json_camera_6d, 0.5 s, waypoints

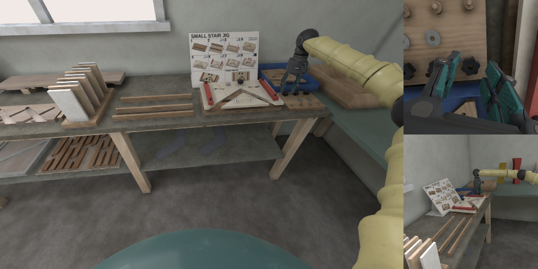R 469 -255 874, 1 71 70, -96 -19 20, 44. Base. Head -2 45. Camera 494, 0 -71 -71
{"arm": {"position": [0.469, -0.255, 0.874], "rotation": [-0.278, 0.678, -0.681, -0.961, -0.192, 0.201], "gripper": 0.044}, "base": [0.000, 0.000, 0.000], "head": [-0.041, 0.784]}

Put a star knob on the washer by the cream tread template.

{"arm": {"position": [0.469, -0.237, 0.891], "rotation": [-0.279, 0.678, -0.681, -0.960, -0.190, 0.204], "gripper": 0.040}, "base": [0.000, 0.000, 0.001], "head": [-0.041, 0.774]}
